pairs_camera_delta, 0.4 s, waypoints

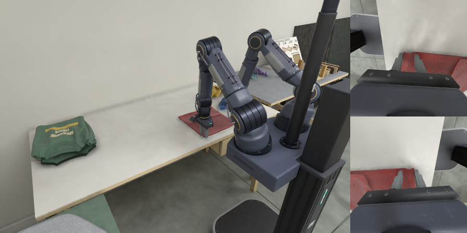R 381 33 1426, -2 88 48, 54 41 -73, 31. L 172 105 1313, 7 84 53, -54 -42 73, 31. Base. Camera 1589, -3 -86 -50

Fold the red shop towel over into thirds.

R: position x=+0 y=+2 z=+1 rotation rx=-0.4 ry=+0.2 rz=-0.3 grip=-5 | L: position x=+0 y=+3 z=+2 rotation rx=-0.5 ry=+0.2 rz=-0.2 grip=-5
